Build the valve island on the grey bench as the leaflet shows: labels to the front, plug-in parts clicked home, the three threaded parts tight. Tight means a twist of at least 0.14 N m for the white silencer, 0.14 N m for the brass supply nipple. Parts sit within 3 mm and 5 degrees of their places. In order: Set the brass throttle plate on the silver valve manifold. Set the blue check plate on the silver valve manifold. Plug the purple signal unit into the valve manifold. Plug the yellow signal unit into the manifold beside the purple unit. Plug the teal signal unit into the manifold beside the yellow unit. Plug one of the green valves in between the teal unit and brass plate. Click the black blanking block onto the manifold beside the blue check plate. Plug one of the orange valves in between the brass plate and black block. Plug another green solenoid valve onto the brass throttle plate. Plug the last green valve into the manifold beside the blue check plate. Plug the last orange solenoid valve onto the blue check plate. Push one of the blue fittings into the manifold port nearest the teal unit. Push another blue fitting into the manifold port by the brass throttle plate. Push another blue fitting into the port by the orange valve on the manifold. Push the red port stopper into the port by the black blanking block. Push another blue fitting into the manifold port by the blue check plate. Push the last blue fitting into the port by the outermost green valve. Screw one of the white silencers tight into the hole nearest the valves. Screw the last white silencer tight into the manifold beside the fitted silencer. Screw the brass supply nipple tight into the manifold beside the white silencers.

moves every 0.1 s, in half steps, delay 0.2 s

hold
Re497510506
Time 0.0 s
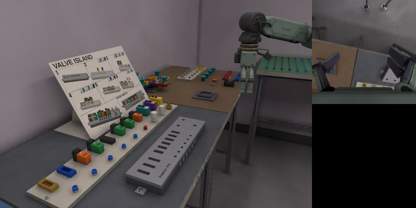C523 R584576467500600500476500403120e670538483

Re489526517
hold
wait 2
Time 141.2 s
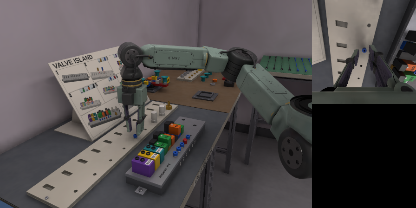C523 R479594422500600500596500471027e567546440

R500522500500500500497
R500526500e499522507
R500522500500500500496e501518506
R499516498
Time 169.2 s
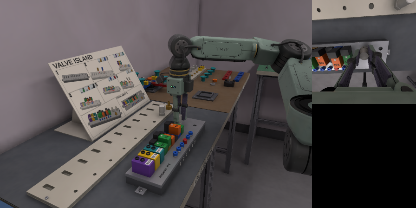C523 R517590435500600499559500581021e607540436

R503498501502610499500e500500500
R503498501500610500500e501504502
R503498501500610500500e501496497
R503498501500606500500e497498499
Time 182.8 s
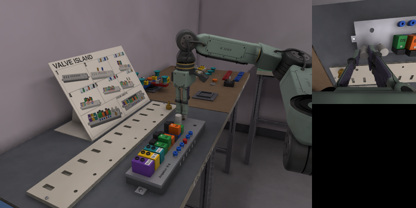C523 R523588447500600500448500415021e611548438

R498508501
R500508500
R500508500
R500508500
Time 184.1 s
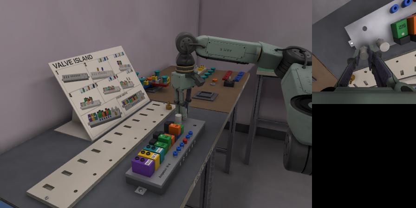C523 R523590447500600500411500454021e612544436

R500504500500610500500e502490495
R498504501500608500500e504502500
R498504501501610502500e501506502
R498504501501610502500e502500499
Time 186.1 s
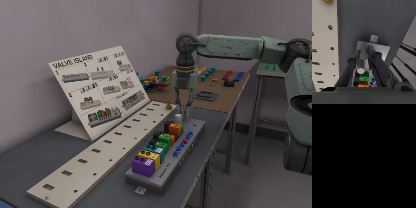C523 R523590447500600500588500452021e612540434

R501502502500600500500e501506502
R501502502500562500500e498514505
R501502502500524500500
hold
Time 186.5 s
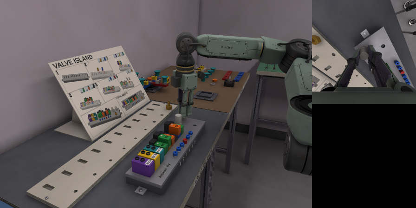C523 R523590447500600500541500409021e612540434

hold
R500502500500500500510
hold
hold
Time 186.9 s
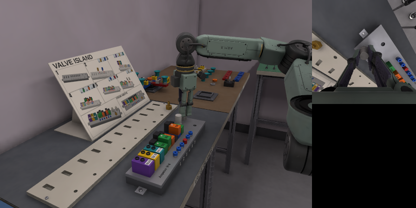C523 R523590447499600500536500407021e612541435

hold
R500500500500492500500
R500498500500454500500
R500498500500412500500
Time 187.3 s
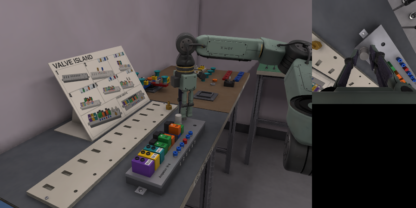C523 R523590447500600500538500408031e612541435

R500498500500394500500
R500500500502392499500
R500500500502392499500e497514506
R498500501500390500500
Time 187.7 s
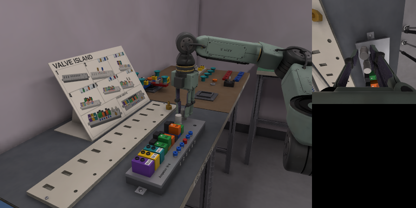C523 R523590447500600500590500456031e611548438

R500500500499394498500e498500501
R500502500499390498500e501492497
R500500500500390500500e500500500
R500500500500394500500e502500499
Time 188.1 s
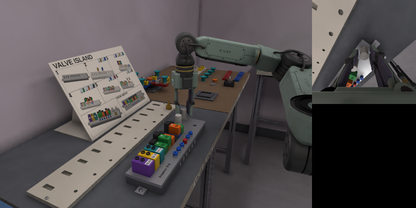C523 R523590447500600500593500538031e611548438

R500500500500390500500e502498499
R500500500500390500500e503490496
R500500500500392500500
R500500500500394500500e502500499
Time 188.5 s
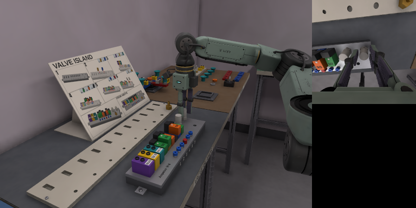C523 R523590447500600500545500589031e611548438

R500500500500394500500e500500500
R502498499500390500500e502498499
R500500500500390500500e500500500
R500502500500392500500e498504501
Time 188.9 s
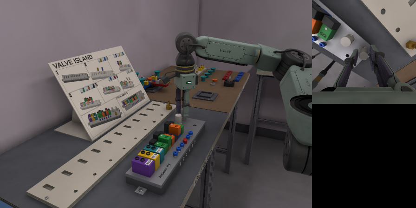C523 R523590447500600500456500590031e611548438

R500500500500390500500e500500500
R500500500500392500500e496502502
R500500500500390500500e499494498
R500500500500398500500e500500500
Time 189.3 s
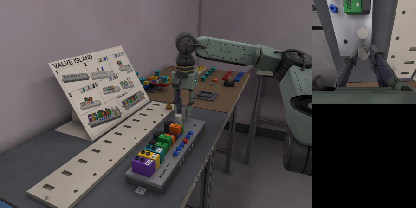C523 R523590447500600500404500529031e611549438

R500500500502438499500
R500500500500480500500
hold
R500500500500500500481
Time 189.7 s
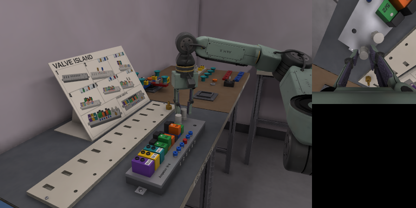C523 R523590447500600500402500480031e611549438

hold
hold
hold
hold
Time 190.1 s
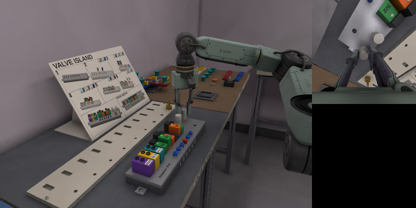C523 R523590447500600500402500480022e611549438

hold
hold
hold
R500500500500508500500
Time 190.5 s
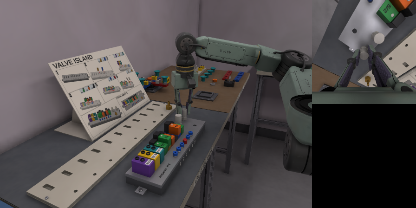C523 R523590447500600500402500480021e611549438

R500500500500546500500
R500500500500586500500
R498500501500606500500
R498500501500608500500e504456482
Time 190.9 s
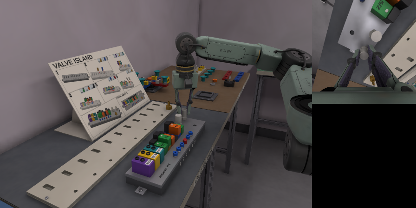C523 R523590447500600500401500514021e612546437

R498500501500610500500e504460482
R498500501500608500500e502490495
R498500501500610500500e502498499
R498500501501610502500e501504502
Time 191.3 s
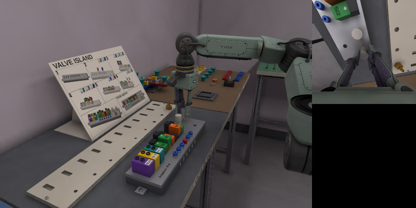C523 R523590447500600500443500582021e612540434

R498500501501608502500e500500500
R498500501500608500500e498502501
R498500501500606500500e500500500
R499500503501610502500e501504502
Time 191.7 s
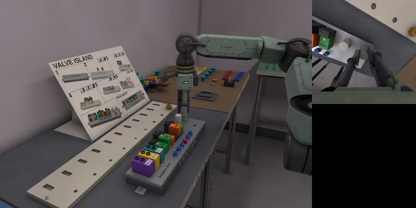C523 R523590447500600500511500599021e612539434

R499500503502610499500e500498500
R499498503500608500500e498502501
R499498503501608502500e502500499
R499498503502606499500e500500500
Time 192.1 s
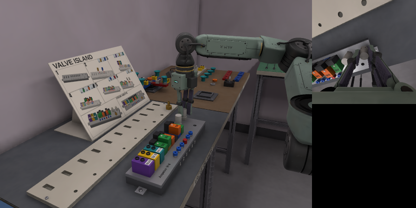C523 R523590447500600499587500549021e612540434

R499498503502610499500e499496498
R501498502502608499500e500502500
R501498502502610499500e500498500
R501498502502608499500e500500500
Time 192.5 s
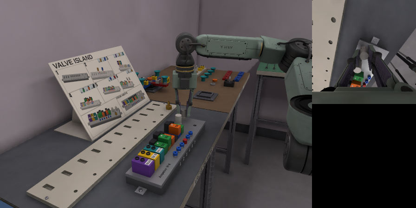C523 R523590447500600499596500470021e612540434

R501498502502610499500e499496498
R501498502500602500500e499504503
R501498502500564500500
R501498502502524499500
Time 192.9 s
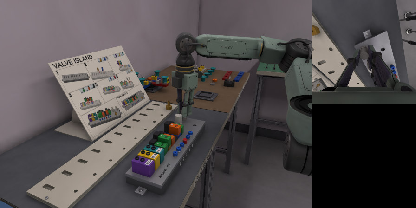C523 R523590447499600500546500411021e612540434

hold
hold
R501498502500500500510
hold
